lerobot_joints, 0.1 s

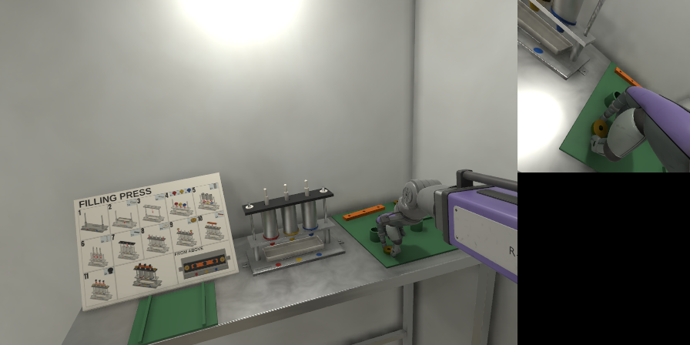R joints 8 82 18 7 -46 -11, 650 -53 881, 0 0 -100, 100 0 0, 12, tips 15 25 122, 16 66 122, 6 36 87, -9 32 78, -18 32 70. Torso joints 650. Base. Camera 8 356 1366, 95 -12 -29, -16 -98 -14
{"j1.pos": 8.0, "j2.pos": 82.2, "j3.pos": 18.5, "j4.pos": 6.7, "j5.pos": -45.9, "j6.pos": -11.1, "grip.pos": 12, "thumb_x.pos": 15.3, "thumb_y.pos": 24.6, "thumb_z.pos": 122.2, "index_x.pos": 15.8, "index_y.pos": 66.0, "index_z.pos": 122.5, "middle_x.pos": 6.3, "middle_y.pos": 36.5, "middle_z.pos": 86.5, "ring_x.pos": -9.0, "ring_y.pos": 31.6, "ring_z.pos": 78.2, "little_x.pos": -18.1, "little_y.pos": 31.9, "little_z.pos": 70.0, "t1.pos": 650.1, "forward.pos": 0.0, "left.pos": 0.0, "turn_left.pos": 0.0}

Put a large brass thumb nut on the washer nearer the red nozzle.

{"j1.pos": 7.9, "j2.pos": 82.1, "j3.pos": 18.3, "j4.pos": 6.7, "j5.pos": -45.7, "j6.pos": -11.1, "grip.pos": 0, "thumb_x.pos": 16.8, "thumb_y.pos": 41.9, "thumb_z.pos": 116.6, "index_x.pos": 17.8, "index_y.pos": 50.1, "index_z.pos": 118.4, "middle_x.pos": 6.3, "middle_y.pos": 34.4, "middle_z.pos": 82.4, "ring_x.pos": -8.9, "ring_y.pos": 30.6, "ring_z.pos": 74.2, "little_x.pos": -16.6, "little_y.pos": 30.9, "little_z.pos": 66.4, "t1.pos": 650.0, "forward.pos": 0.0, "left.pos": -0.1, "turn_left.pos": 0.0}
